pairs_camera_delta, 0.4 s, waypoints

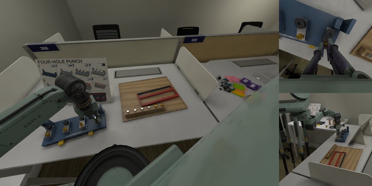R -238 137 504, -1 66 75, 80 -44 41, 8. Base. Head -32 48. Camera 543, 0 -67 -74

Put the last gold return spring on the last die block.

position x=-2 y=+3 z=+0 rotation rx=-0.1 ry=+0.1 rz=+0.0 grip=-8 | base forward=+0 left=+0 turn_left=+0.0
